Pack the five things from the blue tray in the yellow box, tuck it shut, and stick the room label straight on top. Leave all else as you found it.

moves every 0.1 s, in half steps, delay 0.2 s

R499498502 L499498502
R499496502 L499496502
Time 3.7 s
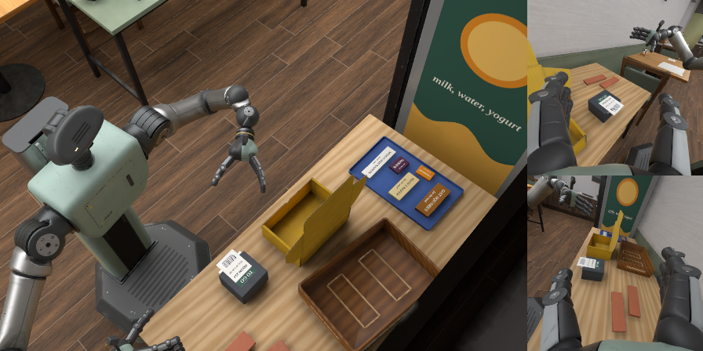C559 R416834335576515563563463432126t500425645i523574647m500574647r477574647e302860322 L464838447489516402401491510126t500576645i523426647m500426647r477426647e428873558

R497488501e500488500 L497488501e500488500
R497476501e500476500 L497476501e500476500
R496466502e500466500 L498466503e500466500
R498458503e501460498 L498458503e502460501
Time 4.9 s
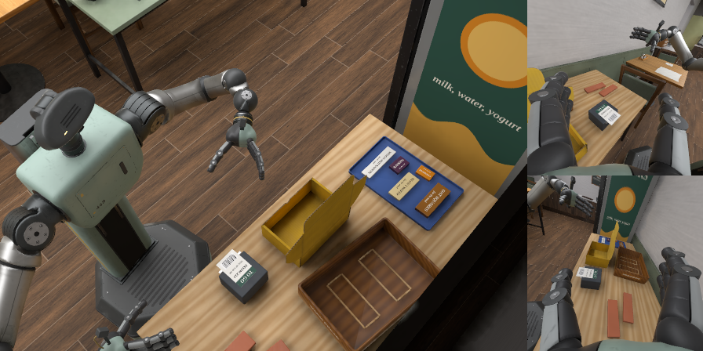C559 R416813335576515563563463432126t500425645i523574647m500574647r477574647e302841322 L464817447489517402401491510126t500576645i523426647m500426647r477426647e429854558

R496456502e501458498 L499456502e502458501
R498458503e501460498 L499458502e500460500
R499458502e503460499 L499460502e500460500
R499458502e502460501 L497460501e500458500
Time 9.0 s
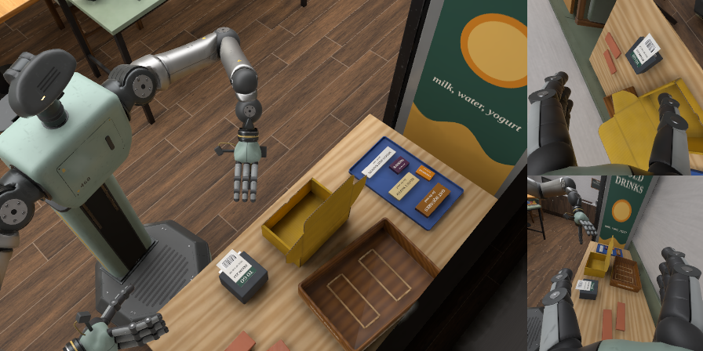C559 R416783335576515563563463432126t500425645i523574647m500574647r477574647e301809322 L472826434494570429508571570126t500576645i523426647m500426647r477426647e454794553

L544554570532538449500e497458512
L545550580534538453500e493462514
L543548586533538457500e487468516
L540544591535538461500e486476517
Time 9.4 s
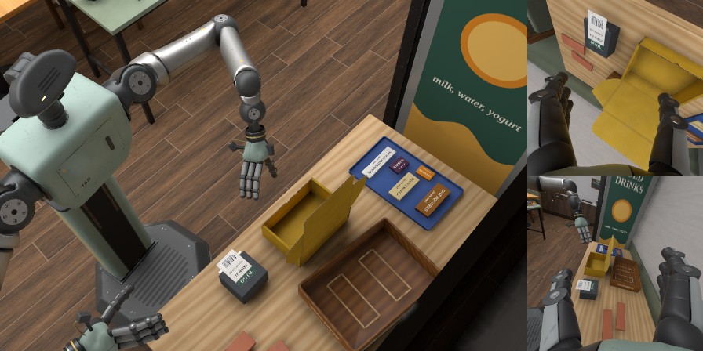C559 R416783335576515563563463432126t500425645i523574647m500574647r477574647e302809322 L482839448508584446553542574126t500576645i523426647m500426647r477426647e453784556

L536542598538538465500e482478519
L533536599537536469500
L529534601537536474500
Re503500499 L520532600535534480500e475486519
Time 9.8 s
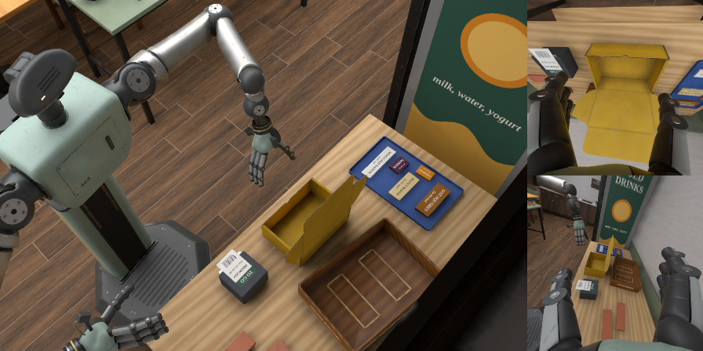C559 R416783335576515563563463432126t500425645i523574647m500574647r477574647e301809322 L492849469520592466580505560126t500576645i523426647m500426647r477426647e449777560

L514530598533532483500e476492522
L512530601534534484500e473496523
Re504502501 L503528593533530491500e473498518
L496524582528526494500e480500516
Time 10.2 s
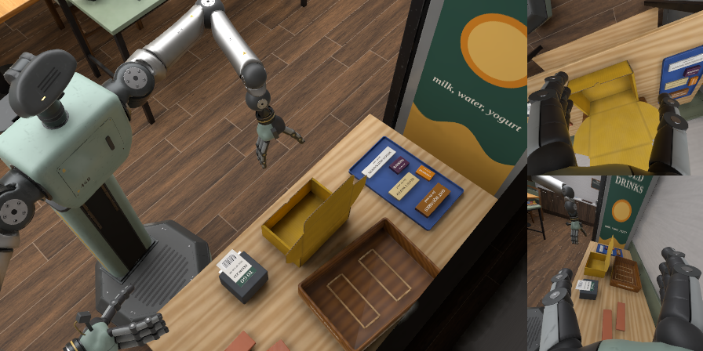C559 R416783335576515563564463432126t500425645i523574647m500574647r477574647e302809322 L496856491527595484591480536126t500576645i523426647m500426647r477426647e443773565

L495522573524524497500e480500516
L490522565523522498500e481504514
L490518558520520499500e482506512
L488518550516518501500e486504510
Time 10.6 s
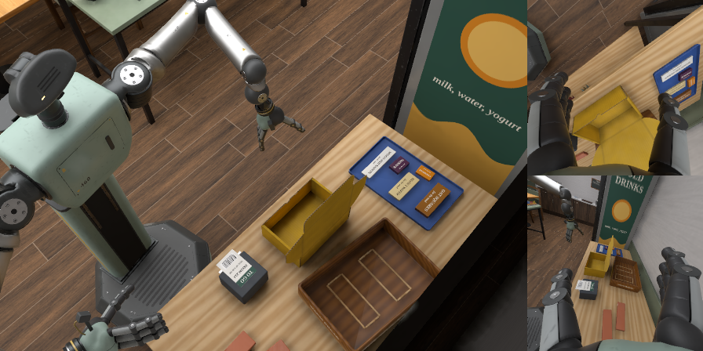C559 R416783335576515563563463432126t500425645i523574647m500574647r477574647e302809322 L496861509529596497595471512126t500576645i523426647m500426647r477426647e437772569

L488516543513514502500e487504508
L489512534512512501500e491502506
L489508527509510501500e491504506
L492506519506508502500e498504503
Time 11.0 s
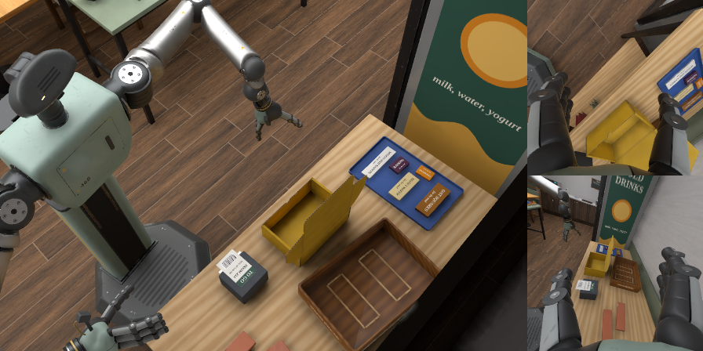C559 R416783335576515563563463432126t500425645i523574647m500574647r477574647e302809322 L494865519528596505596472496126t500576645i523426647m500426647r477426647e433773572

L495504511504504501500e502504501
hold
hold
hold
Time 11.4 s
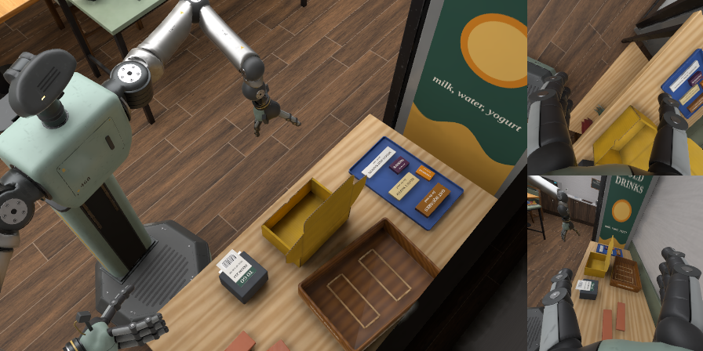C559 R416783335576515563563463432126t500425645i523574647m500574647r477574647e302809322 L493867523528596508596473490126t500576645i523426647m500426647r477426647e431773573

hold
hold
L497496501
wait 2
L497498501
hold
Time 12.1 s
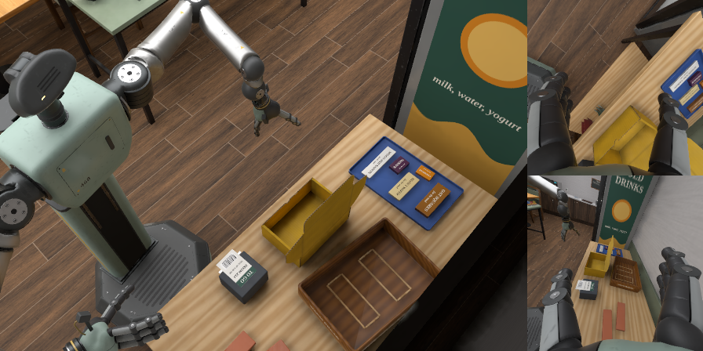C559 R416783335576515563563463432126t500425645i523574647m500574647r477574647e302809322 L493866523528596508596473490126t500576645i523426647m500426647r477426647e431773573

hold
B500504497
B499510492
B498519486
B497527480
B497534474
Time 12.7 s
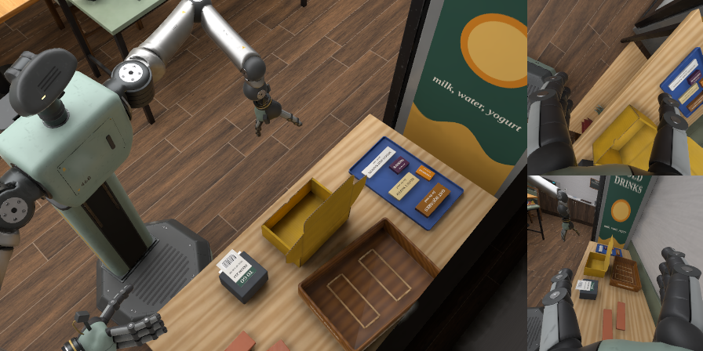C559 R415783336577514562562463431126t500425645i523574647m500574647r477574647e301809324 L495866522528596508595472488126t500576645i523426647m500426647r477426647e433773574

B496541469
B496548464
B496553460
B496558456
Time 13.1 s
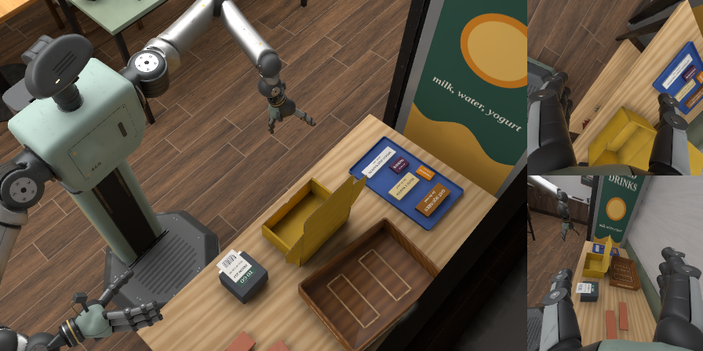C559 R413783345582514555556463426126t500425645i523574647m500574647r477574647e299809340 L508866523529596505594473481126t500576645i523426647m500426647r477426647e449773579

B495563452
B495565450
B495568448
B495569448
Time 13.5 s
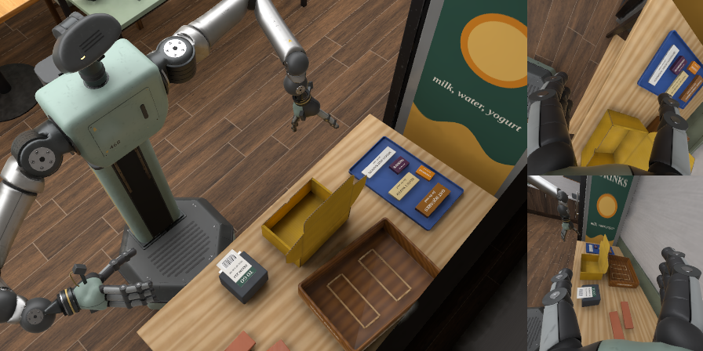C559 R410783358589515543546463419126t500425645i523574647m500574647r477574647e297809368 L530866522529596501591473468126t500576645i523426647m500426647r477426647e478773585

B495569448
B496568449
B496567449
B495564451
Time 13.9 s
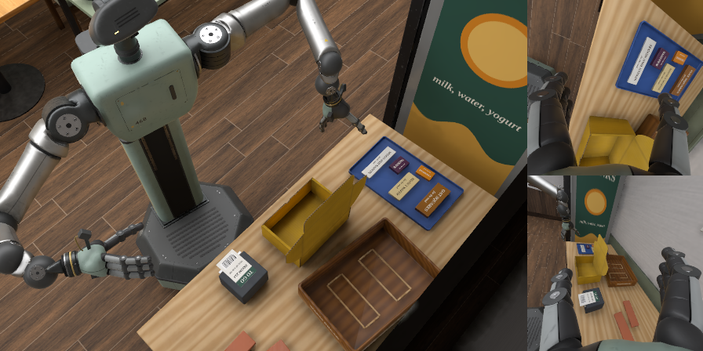C559 R411783375595515529532463413126t500425645i523574647m500574647r477574647e300809402 L554866517529596496584473454126t500576645i523426647m500426647r477426647e513773587

B495560454
B496557457
B496551461
B496545465
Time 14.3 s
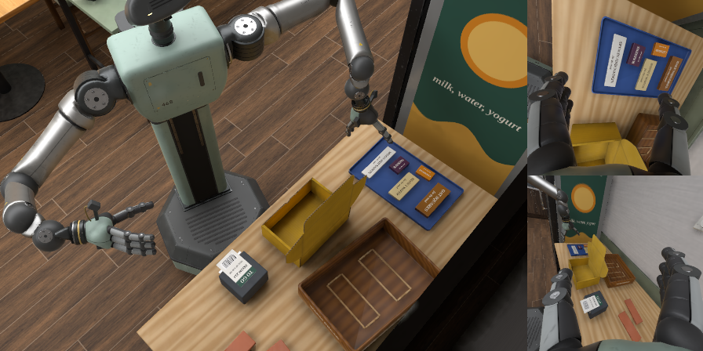C559 R413783389598515514519463409126t500425645i523574647m500574647r477574647e308809433 L576867509528596492577473442126t500576645i523426647m500426647r477426647e546773584

B497538471
B497531477
B498524482
B498515488
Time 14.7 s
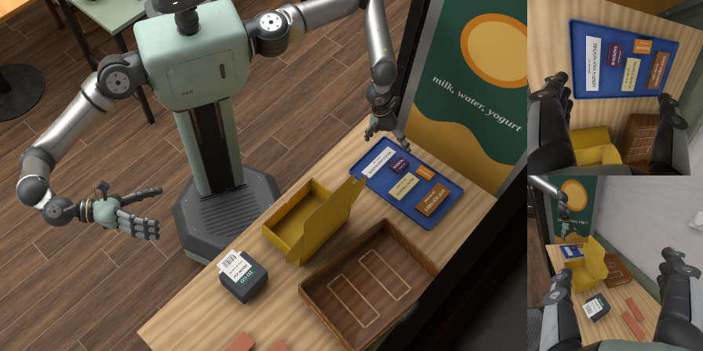C559 R416783398599515505510463408126t500425645i523574647m500574647r477574647e316809454 L590867502527596489571473435126t500576645i523426647m500426647r477426647e569773579

B499507494
hold
hold
L497498501
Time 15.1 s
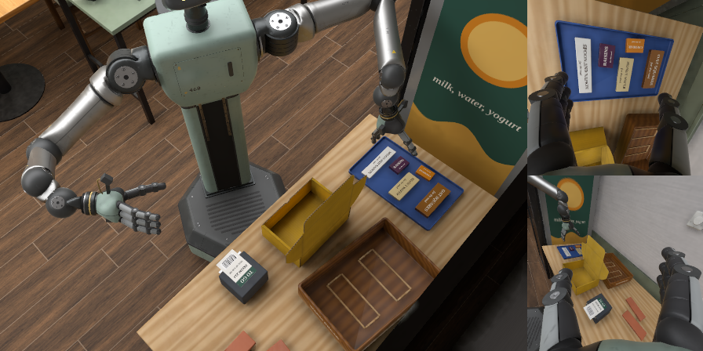C559 R417783401599515502507463407126t500425645i523574647m500574647r477574647e319809462 L594867499527596488568473432126t500576645i523426647m500426647r477426647e577773576

hold
hold
hold
hold
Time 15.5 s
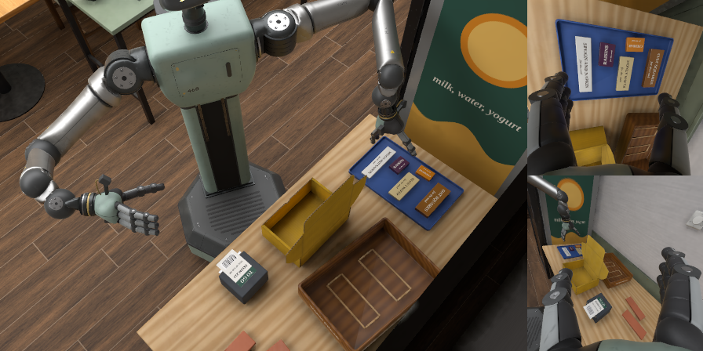C559 R416783401599515502507463407126t500425645i523574647m500574647r477574647e319809462 L593866499527596488568473432126t500576645i523426647m500426647r477426647e577773576

hold
R498504503494500501500 Lt500497500i500503500m500503500r500503500
R501508506489498505500 Lt500495502i500503501m500503501r500503501
R504516508480496508500 Lt500483505i500509503m500509503r500509503
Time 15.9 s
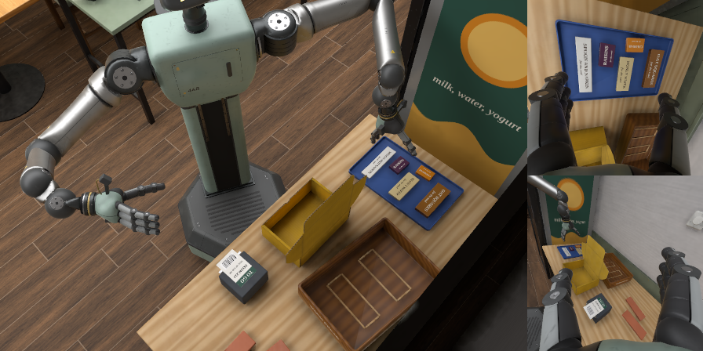C559 R416783401599515502507462408126t500425645i523574647m500574647r477574647e319809462 L593866499527596488568473432126t500576645i523426647m500426647r477426647e577773576

R505522511473494511500 Lt500498500i500502500m500502500r500502500
R507528512470494513500 Lt500499498i500503499m500503499r500503499
R508528513467494514500 Lt500503497
R508528513464494514500 Lt500500498i500502499m500502499r500502499
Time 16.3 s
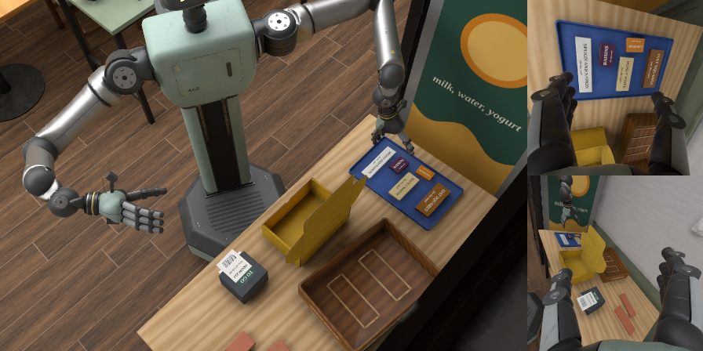C559 R417788402598522502513449415126t500425645i523574647m500574647r477574647e318807462 L593867499527596488568473432116t500567648i523432648m500432648r477432648e577773576

R507528512464494514500 Lt500498499i500504499m500504499r500504499
R507528514467494514500 Lt500496500i500504500m500504500r500504500
R507530514467494514500 Lt500496500i500505500m500505500r500505500
R507530512466494516500 Li500505500m500505500r500505500
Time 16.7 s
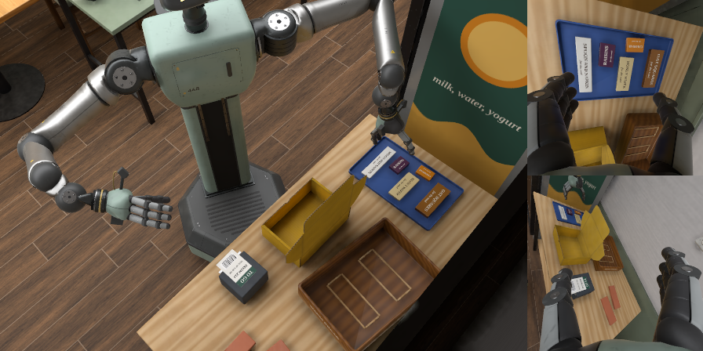C559 R419795404595533499523430432126t500425645i523574647m500574647r477574647e315804463 L593866499527596488568473432114t500567645i523436647m500436647r477436647e577773576

R508530513466492516500 Lt500496500i500505500m500505500r500505500
R508528513468490515500 Lt500493500i500505500m500505500r500505500
R508530513468488515500 Lt500496500i500505500m500505500r500505500
R507528512470488516500 Lt500494500i500505500m500505500r500505500
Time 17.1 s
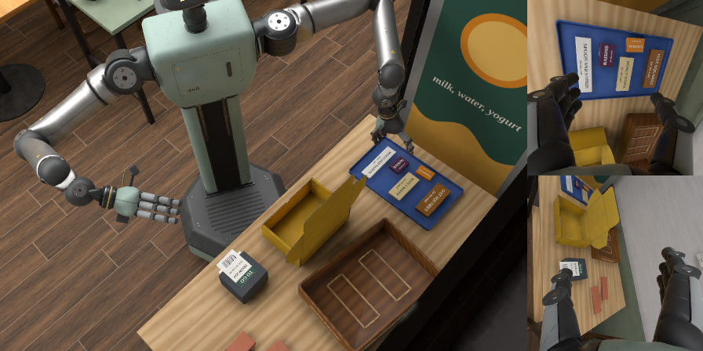C559 R422802407590542495535419454126t500425645i523574647m500574647r477574647e314801465 L593866499527596488568473432104t500563645i523441647m500441647r477441647e577773576

R507528512470486516500 Lt500493499i500505500m500505500r500505500
R507528514470484516500 Lt500492499i500505500m500505500r500505500
R507530514472484517500 Lt500492499i500505500m500505500r500505500
R508530513471484519500 Lt500494500i500505500m500505500r500505500
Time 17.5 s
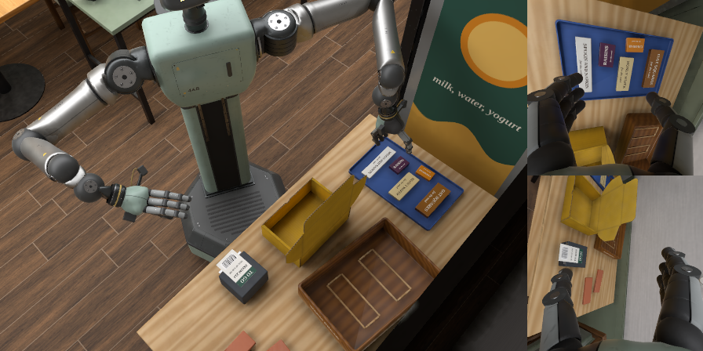C559 R423809409585552493549416478126t500425645i523574647m500574647r477574647e313799464 L593867499527596488568473432091t500556645i523447647m500447646r477447646e577773576

R509528511472486517500 Lt500499500i500505500m500505500r500505500
R508528513472486517500 Lt500499500i500505500m500505500r500505500
R507530514472484517500 Lt500498500i500505500m500505500r500505500
R506530513472482517500 Lt500494500i500505500m500505500r500505500
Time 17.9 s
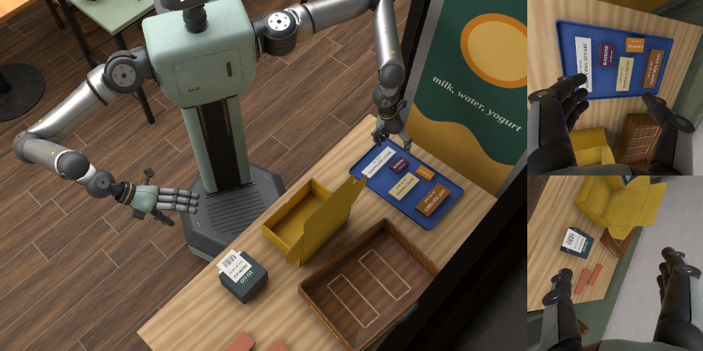C559 R426816411579561490561421502126t500425645i523574647m500574647r477574647e315799462 L593867499527596488568473432080t500551645i523452646m500452646r477452646e577773576

R507528512472482517500 Lt500496500i500505500m500505500r500505500
R509528511473482518500e509490482 Lt500496500
R508530513475480519500e511490481 Lt500497500
R507530512477478521500e516496477 Lt500497500
